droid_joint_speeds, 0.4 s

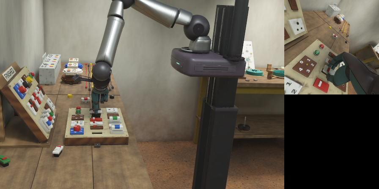R joints 10 72 32 96 97 -68 -17, 497 -3 74, 0 0 -100, 1 -100 0, 19, tips 15 29 124, 24 64 126, 6 63 125, -10 43 56, -22 41 51. Torso joints 849. Base. Camera 549 1355 559, -18 -94 -28, -98 17 6

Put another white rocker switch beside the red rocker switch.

[-0.01, 0.04, -0.03, -0.02, -0.05, 0.04, 0.03, 0.96, 0.000, 0.000, 0.000, 0.000, 0.000, 0.000, 0.000, 0.000, 0.000, 0.000, 0.000, 0.000, 0.000, 0.000, 0.000, 0.000, 0.000, 0.000, 0.000]
